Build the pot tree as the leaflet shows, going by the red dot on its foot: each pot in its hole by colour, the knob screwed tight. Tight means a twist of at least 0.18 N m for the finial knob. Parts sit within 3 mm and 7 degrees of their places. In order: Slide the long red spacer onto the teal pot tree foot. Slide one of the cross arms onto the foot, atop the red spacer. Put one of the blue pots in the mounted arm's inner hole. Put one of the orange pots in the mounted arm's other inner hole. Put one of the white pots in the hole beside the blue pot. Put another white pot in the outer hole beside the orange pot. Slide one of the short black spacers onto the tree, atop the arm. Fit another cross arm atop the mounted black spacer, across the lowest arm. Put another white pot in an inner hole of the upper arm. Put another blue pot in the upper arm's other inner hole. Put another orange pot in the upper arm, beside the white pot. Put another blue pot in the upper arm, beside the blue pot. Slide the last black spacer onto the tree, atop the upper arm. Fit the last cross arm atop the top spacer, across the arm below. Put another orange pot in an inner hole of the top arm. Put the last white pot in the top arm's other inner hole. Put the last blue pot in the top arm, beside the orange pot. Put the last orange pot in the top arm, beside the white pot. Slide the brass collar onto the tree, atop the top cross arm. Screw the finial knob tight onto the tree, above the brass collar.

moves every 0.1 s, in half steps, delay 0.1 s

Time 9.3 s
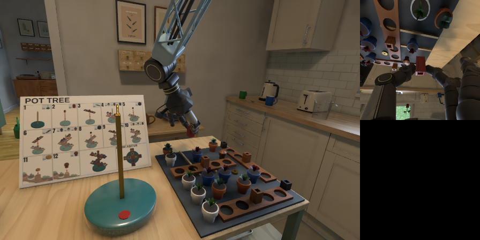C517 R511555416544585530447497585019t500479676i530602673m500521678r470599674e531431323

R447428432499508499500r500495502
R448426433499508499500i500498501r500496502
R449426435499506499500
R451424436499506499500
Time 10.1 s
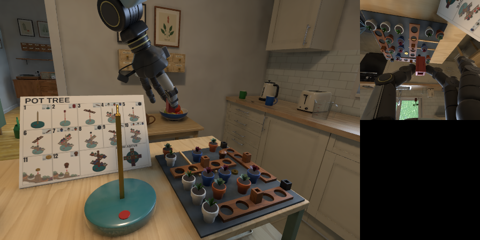C517 R491524390546585526454497589019t500479676i530599675m500521678r470594677e533417303

R447428432499506499500
R445432430499506499500
R442438428499506499500
R440448422499506499500
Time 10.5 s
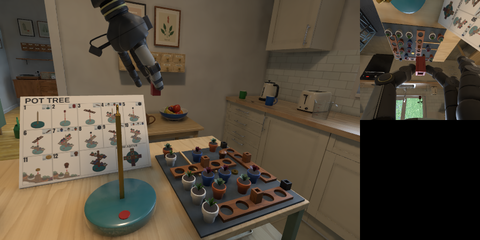C517 R480509374547585524458498591019t500479676i530599675m500521678r470594677e533414295

R437464416499506499500
R434480416
R441504426499504499500
R452524440
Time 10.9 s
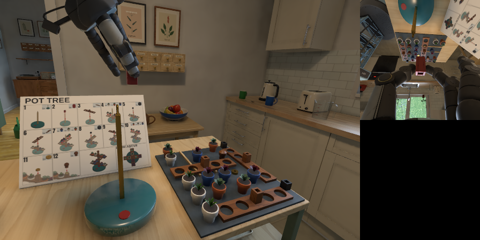C517 R468504357548585523461498592019t500479676i530599675m500521678r470594677e528415288

R472534466
R486536486
R496530501500500500500
R499520504
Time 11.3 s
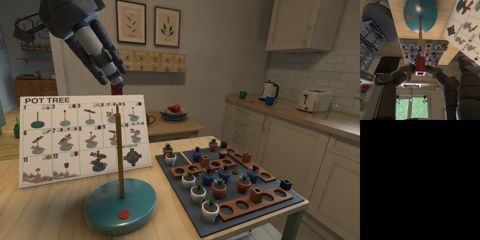C517 R464510352548585522461498592019t500479676i530599675m500521678r470594677e525418287

R497510503
hold
R497504503
hold
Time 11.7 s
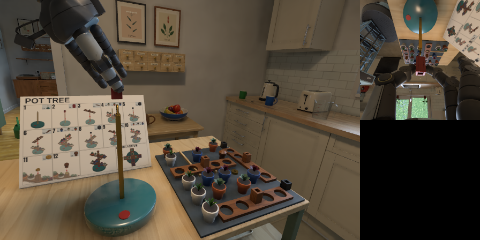C517 R464511352548585522461498592019t500479676i530599675m500521678r470594677e525419287

hold
hold
R499514504503496497500
R500526503503494494500
R497536500503496494500
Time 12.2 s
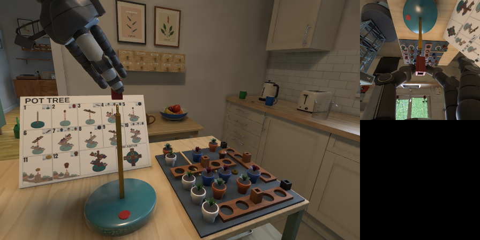C517 R464513352549584524459498591019t500479676i530599675m500521678r470594677e524419286

R496542501
R499548501
R499548501
R499554501
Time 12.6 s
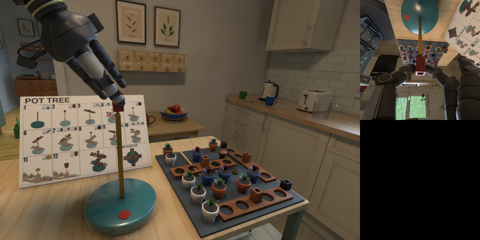C517 R464521352550583525459498591019t500479676i530599675m500521678r470594677e521422286

R497566503
R497588503
R497604503
R499614501
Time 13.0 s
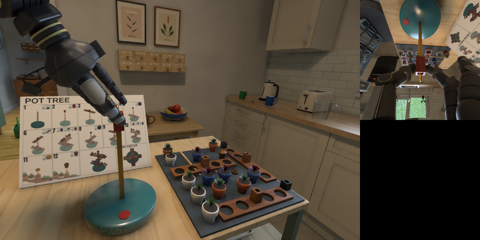C517 R464536352551583525459498591019t500479676i530599675m500521678r470594677e516429288

R499614501
R499614501
R499614501
R499614501
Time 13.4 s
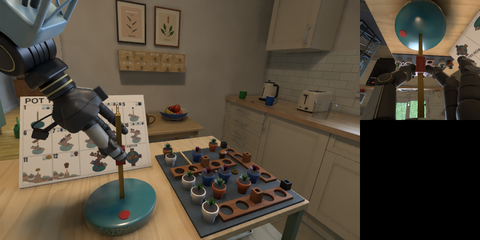C517 R464560352551582525459498591019t500479676i530599675m500521678r470594677e508440290

R499608501
R499582501
R499554501
R499528501
